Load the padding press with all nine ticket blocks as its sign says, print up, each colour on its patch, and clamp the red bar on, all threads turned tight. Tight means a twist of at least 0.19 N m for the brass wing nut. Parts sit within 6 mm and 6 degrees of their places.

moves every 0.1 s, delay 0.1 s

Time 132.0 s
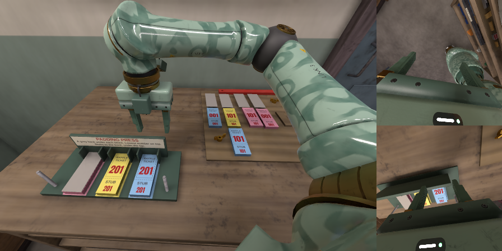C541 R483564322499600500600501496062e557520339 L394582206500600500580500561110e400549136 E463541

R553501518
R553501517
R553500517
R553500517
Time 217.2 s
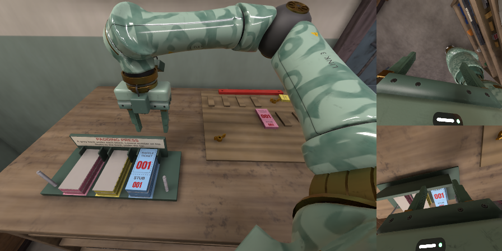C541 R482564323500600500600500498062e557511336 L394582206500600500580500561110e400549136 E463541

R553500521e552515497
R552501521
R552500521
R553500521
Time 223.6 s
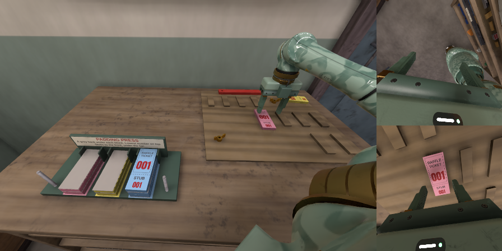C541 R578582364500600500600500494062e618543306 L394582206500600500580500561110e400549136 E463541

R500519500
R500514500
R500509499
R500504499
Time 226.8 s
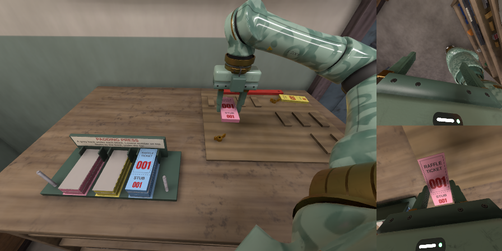C541 R526563340501600501600499494049e595527328 L394582206500600500580501561110e400548136 E463541

R449500477500499501500
R450499477
R450499476
R449500477
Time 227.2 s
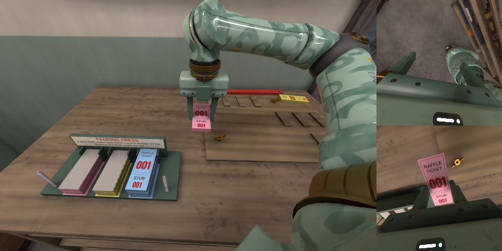C541 R505563329501600501600499495049e576520335 L394582206500600499580501561110e400548136 E463541

R449500477
R449500477
R450500477500499501500
R450500477
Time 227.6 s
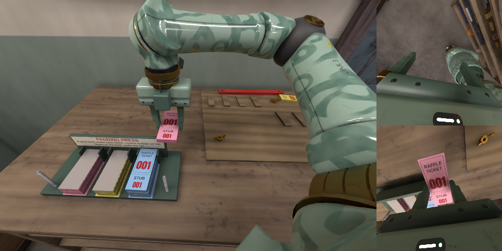C541 R483563319501600500600499495049e553514337 L394582206500600499580501561110e400548136 E463541

R450500477e446496494
R449500477e447499491
R450499477
R450499477
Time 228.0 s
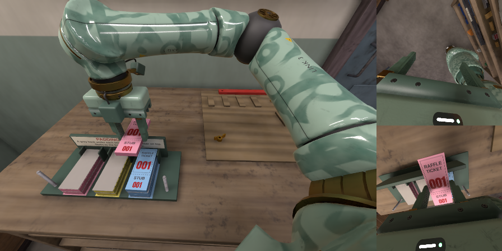C541 R462563309501600500600499496049e530512333 L394582206500600499580501561110e400548136 E463541

R450500477
R450500477500499501500
R450502478e453506473
R455512484e459515476
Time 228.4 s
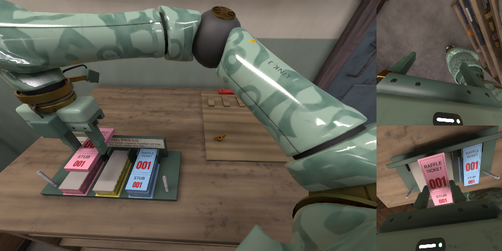C541 R440563299501600500600499496049e508512322 L394582206500600500580501561110e400548137 E463541

R463523490501500502500
R479527498
R493524504
R500515505
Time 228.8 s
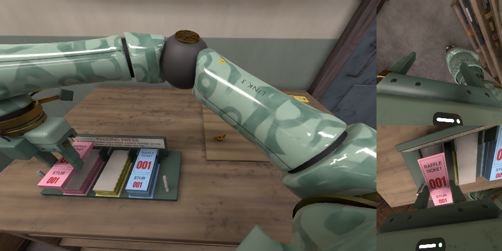C541 R430573297500600500600500496049e500520317 L394582206500600500580500561110e400549136 E463541

hold
hold
R500499500
R500500501
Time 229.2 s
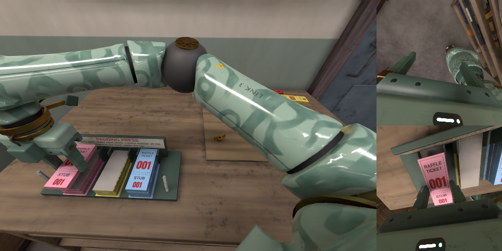C541 R430575297500600500600500496049e500521318 L394582206500600500580500561110e400549136 E463541

R501502505500499499500
R501505509
R501510508
R501513504
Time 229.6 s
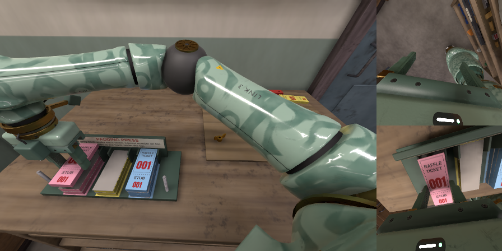C541 R430578300500600500600500497049e500523319 L394582206500600500580500561110e400549136 E463541

R501511501
R500507500500500500513
hold
hold
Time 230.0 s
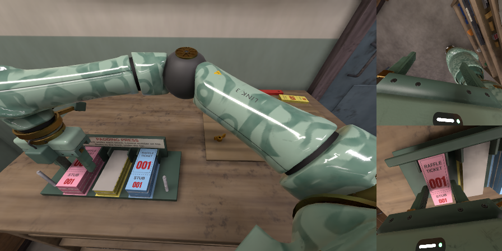C541 R430581300501600500600499497062e500525319 L394582206500600500580500561110e400549136 E463541

hold
R501498500
R501490500
R500480500
R500470499
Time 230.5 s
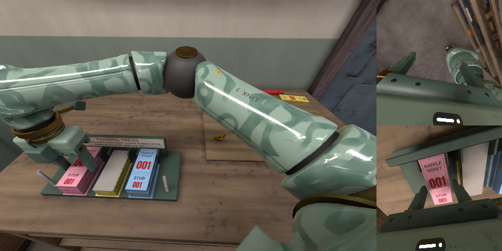C541 R430578301501600500600499497062e500523318 L394582206500600500580500561110e400549136 E463541

R500465499
R500470500
R501479500
R501489500
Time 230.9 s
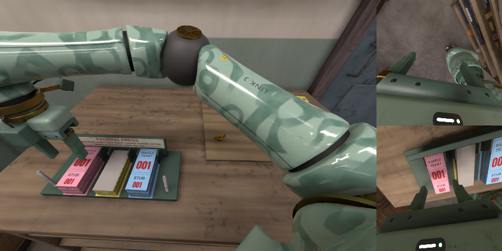C541 R430566300500600500600500497062e501515316 L394582206500600500580500561110e400549136 E463541

hold
hold
hold
B498498502
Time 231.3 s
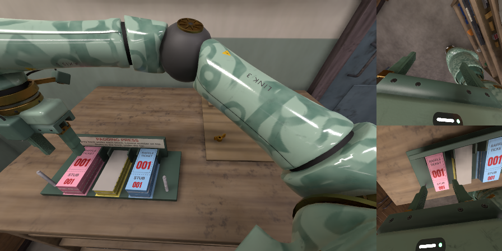C541 R430564300501600500600499497062e501515316 L394582206500600500580500561110e400549136 E463541

B492493509
B483485520
B474478530
B467471537
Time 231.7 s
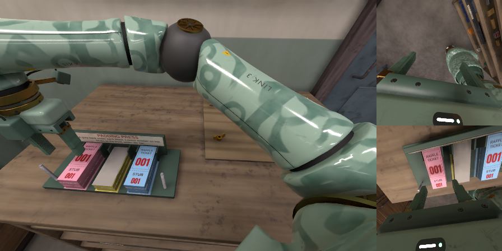C541 R430564300501600500600499497062e501515316 L395582206500600499580500561110e401548136 E463541

B462465544
B459462548
B457461551
B457461551
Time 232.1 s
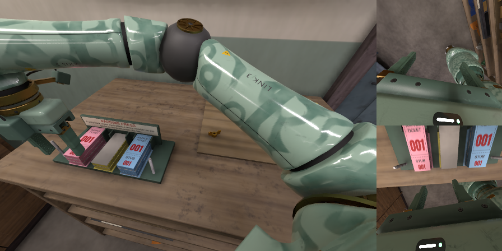C541 R430564300501600500600499497062e501515316 L394582206500600500580500561110e400549136 E463541

B458461549
B462465544
B467470538
B474477530
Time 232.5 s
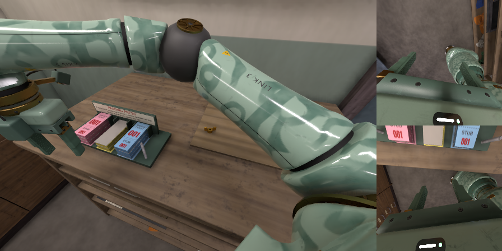C541 R430564300500600500600500497062e500515316 L394582206500600500580500561110e400549137 E463541

B482484521
B491492511
hold
hold
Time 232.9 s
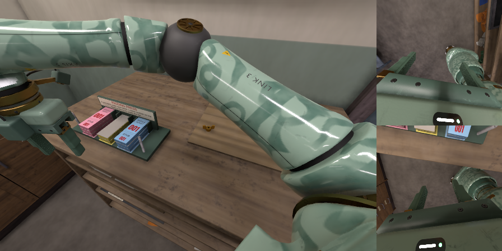C541 R430564300501600500600500497062e500515316 L394582206500600500580500561110e400549136 E463541

hold
hold
hold
hold
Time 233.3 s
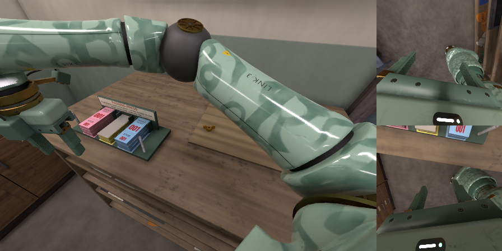C541 R430564300501600500600499497062e501515316 L394582206500600500580500561110e400549136 E463541

R502500501
R514500505500498500500
R528501510500497500500
R540501516500495500500
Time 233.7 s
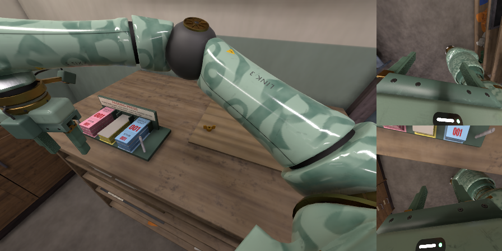C541 R436564303500600500600500500062e506514321 L394582206500600500580500561110e400549136 E463541

R548500519500493500500
R552499520499492500500
R553499520499492499500e550505524
R553500520500492499500e550508520
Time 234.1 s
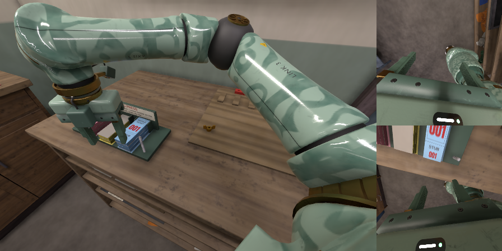C541 R457564312500600500599500511062e527515333 L394582206500600500580500561110e400549136 E463541

R553500520500493499500
R554499519500493499500
R554499519500492499500
R553499519499492499500
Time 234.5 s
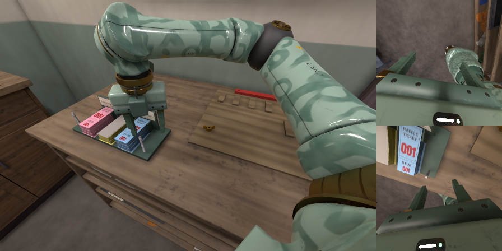C541 R480564321499600501598501522062e551518338 L394582206500600500580500561110e400549136 E463541

R553499519499493499500
R554499519500493499500
R554500519500493499500e551514491
R554500519500493499500
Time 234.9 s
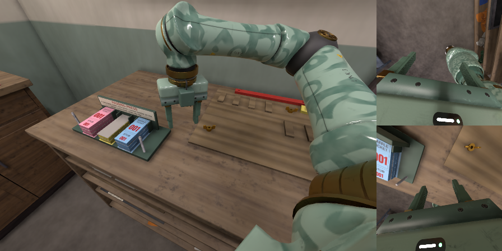C541 R503564330499600500595501532062e574523337 L394582206500600500580500561110e400549136 E463541

R553500519500493499500
R553499518500493499500
R554499519500493499500
R554499518500492499500
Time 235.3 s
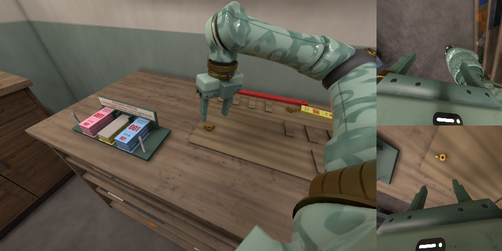C541 R526564338499600500591501542062e595529328 L394582206500600500580500561110e400549136 E463541

R554500518500492499500
R554500518500492499500
R554500518500492499500
R555499518500492499500
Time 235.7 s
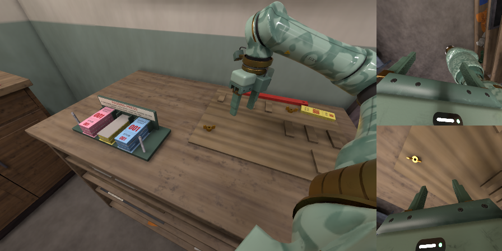C541 R549564346499600500585501553062e610535316 L394582206500600500580500561110e400549136 E463541

R554499518500493499500
R554500518500492499500
R555500518500492499500
R555500517500492499500e511501481
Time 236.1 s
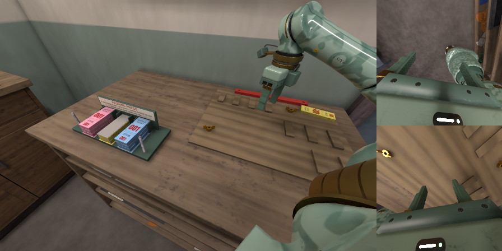C541 R572564354499600500578501562062e618539306 L394582206500600500580500561110e400549136 E463541

R555500517500493499500e510497483
R555499517500493499500e508493485
R555499517501492499500e506493489
R555499516501492499500e503494494
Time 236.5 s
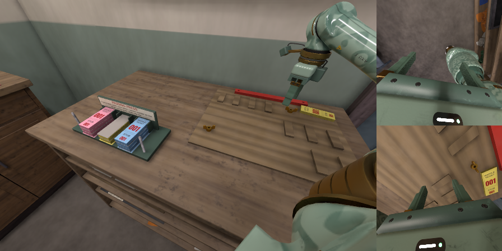C541 R595565362499600500571501571062e622537301 L394582206500600500580500561110e400549136 E463541

R555499516500492499500e501494497
R555500517500492499500e498493502
R555500517501493499500
R554503516501492499500
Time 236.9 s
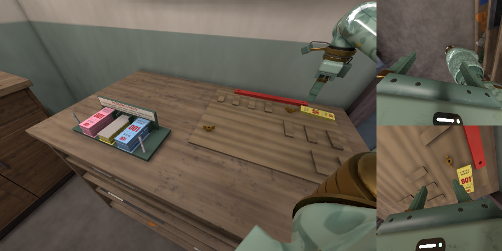C541 R618565370499600500562501578062e621534302 L394582206500600500580500561110e400549136 E463541

R553507515500491499500
R548519513500493499500
R540529511500495499500
R525530507
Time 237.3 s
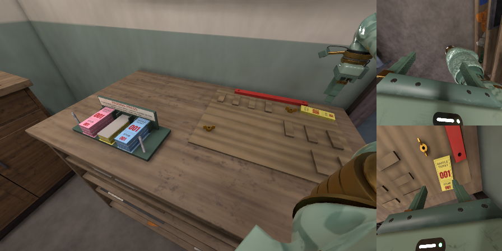C541 R638573376499600499554501584062e615535310 L394582206500600500580500561110e400549136 E463541

R512525504
R505514501
hold
R500500500
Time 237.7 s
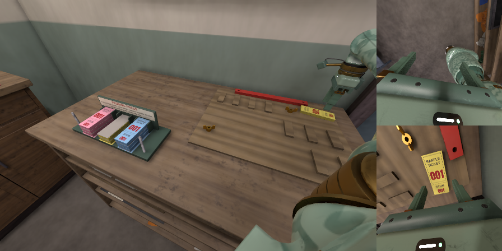C541 R642580377500600499553501585062e615536311 L394582206500600500580500561110e400549136 E463541

hold
R500501500
R498509500501500500500
R496517500
R497520499
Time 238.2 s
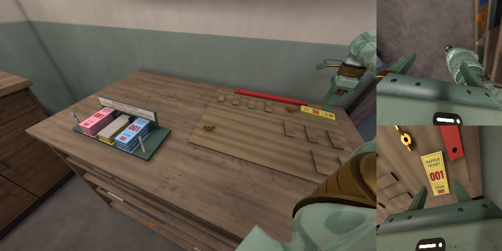C541 R641582377500600500553500585062e616536309 L394582206500600500580500561110e400549136 E463541

R499518499
R500514499
R500508500
R500503500
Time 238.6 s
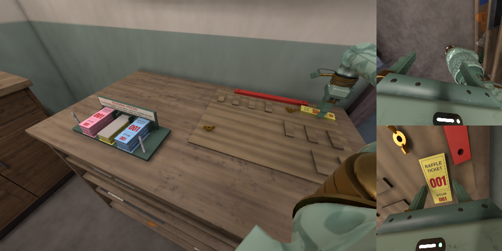C541 R640590377500600500553500585062e617537308 L394582206500600500580500561110e400549136 E463541

hold
hold
R501500499500500500482
hold
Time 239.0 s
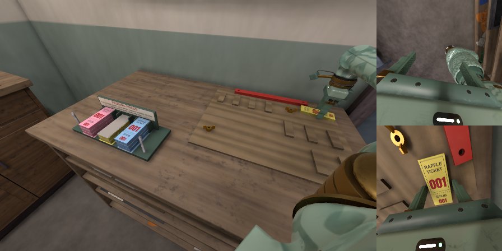C541 R640590377500600500553500585057e617537308 L394582206500600500580500561110e400549136 E463541

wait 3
R500499500500500500494
hold
hold
R500486500
R498471500
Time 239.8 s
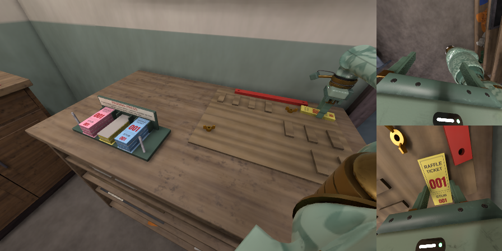C541 R640588377500600500553500585049e617537308 L394582206500600500580500561110e400549136 E463541

R493458499
R487452498
R476456496500504500500
R464464494500508500500
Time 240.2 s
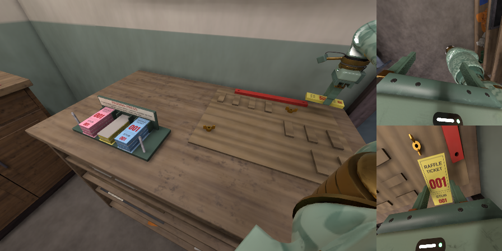C541 R634569376500600501555499583049e617535308 L394582206500600500580501561110e400549136 E463541

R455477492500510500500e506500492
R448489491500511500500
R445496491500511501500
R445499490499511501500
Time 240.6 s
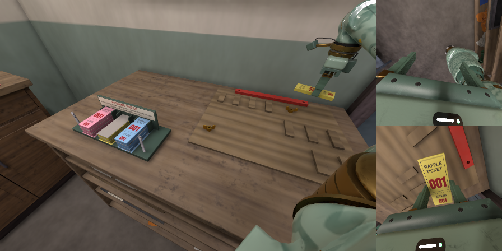C541 R614563372502600501568498574049e620534304 L394582205500600499580501561110e400548136 E463541

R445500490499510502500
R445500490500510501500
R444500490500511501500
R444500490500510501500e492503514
